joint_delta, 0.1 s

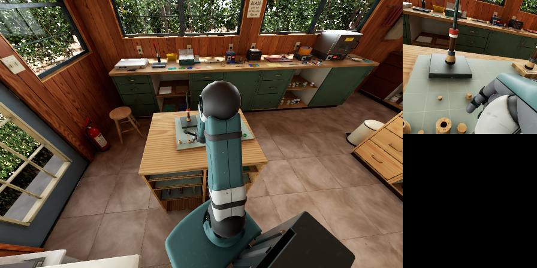R joints 23 24 131 -20 42, 542 -172 66, 39 27 -88, 56 -83 0, 24, tips 15 20 124, 15 74 125, 6 43 74. Torso joints 649. Base. Camera 7 127 723, 58 -39 -71, -56 -83 0

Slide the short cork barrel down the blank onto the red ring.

R478539473488499499t500500500i500499500m500500500 B500500500
